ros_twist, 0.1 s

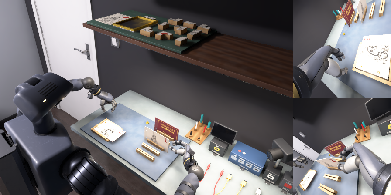R 586 -208 94, -9 96 -25, 100 9 0, 17, tips 15 31 124, 23 63 125, 7 63 125, -10 40 66, -21 39 60. L 526 273 102, 0 0 -100, -77 64 0, 32, tips 15 -23 125, 24 -70 125, 6 -70 125, -10 -40 67, -21 -39 59. Base. Camera -145 -678 1002, 60 56 -57, 69 -72 3

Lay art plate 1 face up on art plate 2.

right_twist: {linear: {x: -0.005, y: 0.070, z: -0.024}, angular: {x: 0.00, y: 0.00, z: 0.00}}
right_gripper: {position: 0.017}
right_thumb: {thumb_x: 0.000, thumb_y: 0.000, thumb_z: 0.000}
right_index: {index_x: 0.000, index_y: 0.000, index_z: 0.000}
right_middle: {middle_x: 0.000, middle_y: 0.000, middle_z: 0.000}
right_ring: {ring_x: 0.000, ring_y: 0.000, ring_z: 0.000}
right_little: {little_x: 0.000, little_y: 0.000, little_z: 0.000}
left_twist: {linear: {x: 0.000, y: 0.000, z: 0.000}, angular: {x: 0.00, y: 0.00, z: 0.00}}
left_gripper: {position: 0.032}
left_thumb: {thumb_x: 0.000, thumb_y: 0.000, thumb_z: 0.000}
left_index: {index_x: 0.000, index_y: 0.000, index_z: 0.000}
left_middle: {middle_x: 0.000, middle_y: 0.000, middle_z: 0.000}
left_ring: {ring_x: 0.000, ring_y: 0.000, ring_z: 0.000}
left_little: {little_x: 0.000, little_y: 0.000, little_z: 0.000}
cmd_vel: {linear: {x: 0.000, y: 0.000}, angular: {z: 0.00}}
